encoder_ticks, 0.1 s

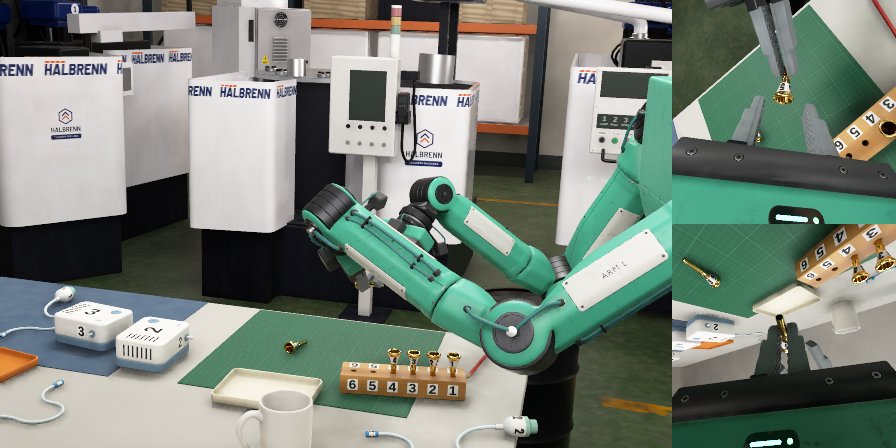R joints 22 15 -15 111 42 -83 -20, 619 -112 166, 47 55 -69, -76 65 0, 8. L joints 49 3 -32 73 70 -94 75, 652 -57 188, -16 -68 -71, -58 65 -49, 42. Torso joints 752. Base. Camera 528 1440 647, 11 -97 -24, -99 -12 3
2296,2213,1872,3309,2522,1101,1816,8,2604,2087,1681,2875,2842,979,2902,42,752,0,0,2048

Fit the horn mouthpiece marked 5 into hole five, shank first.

2295,2213,1872,3309,2523,1101,1816,0,2601,2083,1677,2872,2839,985,2899,42,752,0,0,2048
